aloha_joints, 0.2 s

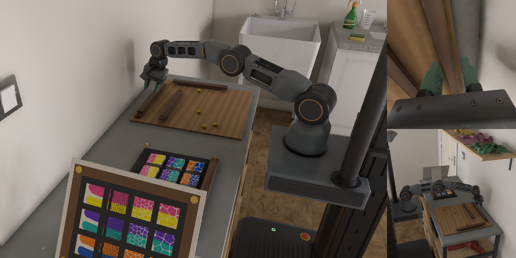R joints 19 69 32 6 64 -111, 717 -204 74, 26 1 -97, 97 1 26, 35. Torso joints 489. Base. Camera 220 1071 737, 19 -82 -54, -97 -25 4
[0.325, 1.212, 0.566, 0.098, 1.121, -1.934, 0.37, 0.489, 0.000, 0.000, 0.000]

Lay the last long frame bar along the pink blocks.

[0.325, 1.227, 0.540, 0.096, 1.128, -1.932, 0.37, 0.489, 0.000, 0.000, 0.001]
